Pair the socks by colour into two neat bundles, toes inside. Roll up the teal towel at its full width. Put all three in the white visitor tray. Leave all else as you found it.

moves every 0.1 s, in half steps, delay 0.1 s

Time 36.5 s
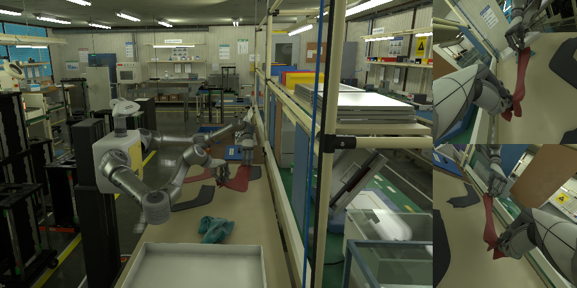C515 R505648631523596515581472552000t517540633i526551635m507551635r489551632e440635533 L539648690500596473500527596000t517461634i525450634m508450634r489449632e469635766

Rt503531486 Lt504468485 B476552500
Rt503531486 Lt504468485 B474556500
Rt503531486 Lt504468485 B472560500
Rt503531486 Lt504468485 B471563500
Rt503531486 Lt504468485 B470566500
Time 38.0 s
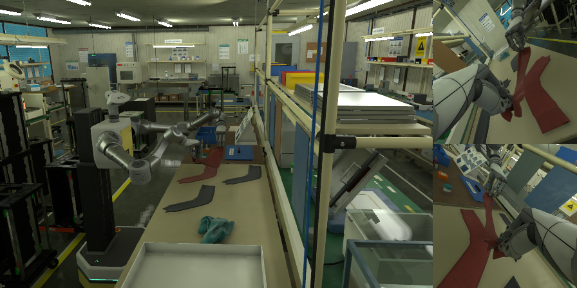C515 R466648729524596514581472552000t517540633i526551635m507551635r489551632e400635632 L500648788500596472500528596000t517461634i525450634m508450634r489449632e430635864

Rt503531486 Lt504468485 B485532500
Rt503531486 Lt504468485 B489525500
Rt503531486 Lt504468485 B493517500
Rt503531486 Lt504468485 B496509500
Rt503531486 Lt504468485
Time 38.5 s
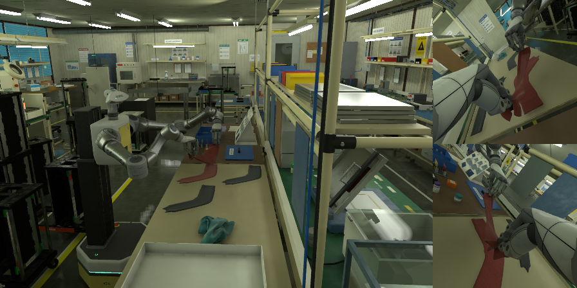C515 R461648742524596514581472552000t517540633i526551635m507551635r489551632e396635643 L495648801500596472500528596000t517461634i525450634m508450634r489449632e425635876

Rt503531486 Lt504468485
Rt503531486 Lt504468485
Rt503531486 Lt504468485
Rt503531486 Lt504468485
Rt503531486 Lt504468485
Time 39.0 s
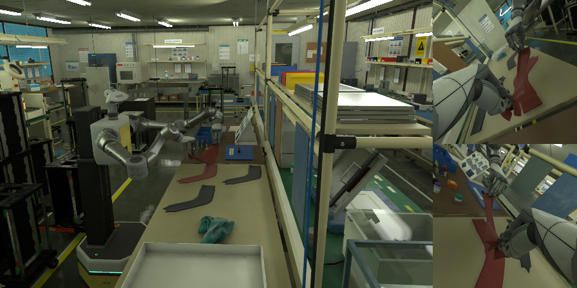C515 R461648742524596515581472552000t517540633i526551635m507551635r489551632e395635644 L495648801500596473500527596000t517461634i525450634m508450634r489449632e425635876

Rt503531486 Lt504468485
Rt503531486 Lt504468485
Rt503531486 Lt504468485
Rt503531486 Lt504468485
Rt503531486 Lt504468485
Rt503531486 Lt504468485
R499498494t503531486 L499498494t504468485
R502498457t503531486 L502498459t504468485
R504498419500502500500t503531486 L507498420500502500500t504468485
R505498394t503531486 L509496396t504468485
